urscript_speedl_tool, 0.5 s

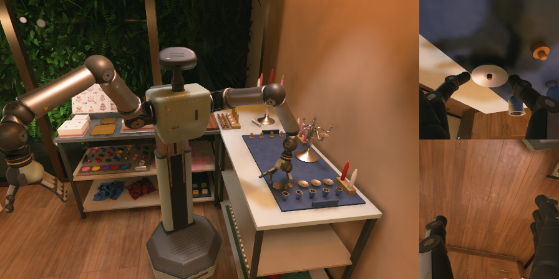R -547 554 598, 0 100 0, 89 0 45, 126, tips 0 -75 145, 23 74 147, 0 74 147, -23 74 147. L 387 873 1083, -21 94 -28, 85 3 -53, 57, tips 0 39 145, 23 -102 129, 0 -36 147, -23 -103 129. Base. Camera 914, 0 48 88, 100 -1 0

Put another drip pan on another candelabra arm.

speedl(in_tool([0.001, 0.000, 0.000, 0.00, 0.00, 0.00]), a=5) # right
rq_move(0) # right
set_thumb([0.000, 0.000, 0.000]) # right
set_index([0.000, 0.000, 0.000]) # right
set_middle([0.000, 0.000, 0.000]) # right
set_ring([0.000, 0.000, 0.000]) # right
speedl(in_tool([0.002, -0.001, 0.001, 0.00, 0.00, 0.00]), a=5) # left
rq_move(182) # left
set_thumb([0.000, -0.008, -0.002]) # left
set_index([0.000, 0.007, 0.005]) # left
set_middle([0.000, 0.006, -0.002]) # left
set_ring([0.000, 0.006, 0.006]) # left
set_base([0.000, 0.000, 0.000])
